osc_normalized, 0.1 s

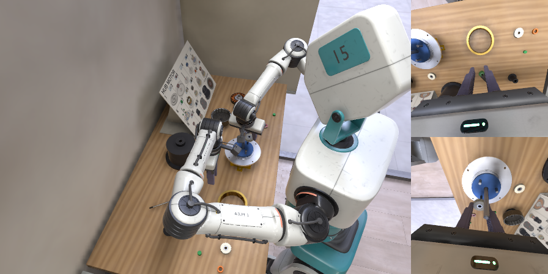R 391 -126 130, 6 -40 -91, 99 16 0, 36. L 395 150 161, 0 0 -100, -35 94 0, 28. Base. Camera 54 625 1052, 40 -52 -75, -82 -57 -4

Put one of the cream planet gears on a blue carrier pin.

[0.002, 0.015, -0.035, 0.000, 0.000, 0.000, 0.59, 0.000, 0.000, 0.000, 0.000, 0.000, 0.000, 0.56, 0.000, 0.000, 0.000]
